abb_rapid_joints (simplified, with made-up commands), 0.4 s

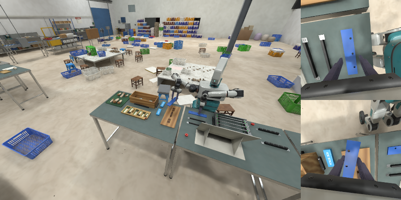R joints 63 122 -38 131 -65 95 -140, 236 -451 123, 14 -6 -99, 38 93 0, 49. L joints 122 -9 -101 93 -58 75 -1, 304 -117 53, -1 1 -100, -100 10 1, 66. Torso joints 260. Base. Camera 1478 -373 1007, -76 -25 -59, -31 95 -1
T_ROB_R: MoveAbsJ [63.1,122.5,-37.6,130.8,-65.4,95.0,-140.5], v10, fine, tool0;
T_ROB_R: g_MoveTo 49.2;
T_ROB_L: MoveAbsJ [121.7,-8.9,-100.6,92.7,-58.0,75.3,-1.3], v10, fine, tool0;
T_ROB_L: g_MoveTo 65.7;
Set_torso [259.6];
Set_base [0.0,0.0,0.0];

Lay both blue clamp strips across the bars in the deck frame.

T_ROB_R: MoveAbsJ [63.2,122.5,-37.6,130.8,-65.4,95.0,-140.5], v10, fine, tool0;
T_ROB_R: g_MoveTo 38.4;
T_ROB_L: MoveAbsJ [120.1,-10.3,-101.9,92.1,-59.7,73.3,-1.2], v50, fine, tool0;
Set_base [-0.2,0.0,0.0];
